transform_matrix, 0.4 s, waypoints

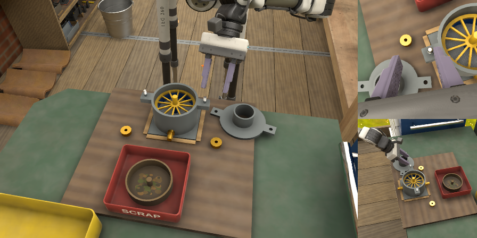R 656 41 146, 65 -18 -74, -26 -97 0, 45. Camera 1198 7 665, -64 -7 -77, -7 100 -3
matrix: 0.715 -0.262 0.648 0.656 -0.192 -0.965 -0.178 0.041 0.672 0.003 -0.740 0.146; gripper: 0.045

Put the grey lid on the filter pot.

matrix: 0.693 -0.346 0.633 0.652 -0.258 -0.938 -0.231 0.120 0.673 -0.003 -0.739 0.106; gripper: 0.078
